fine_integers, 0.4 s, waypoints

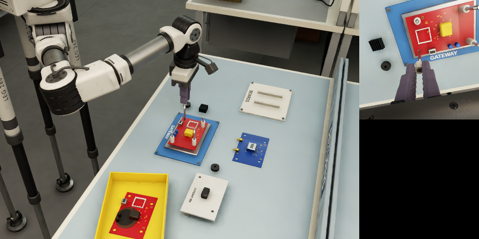R 648 126 107, 0 0 -100, 28 -96 0, 11. Base. Camera 1214 -689 837, -45 63 -63, 81 59 1
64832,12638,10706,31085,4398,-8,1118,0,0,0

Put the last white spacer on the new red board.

64781,12533,10212,31085,4380,30,818,-14,-11,0
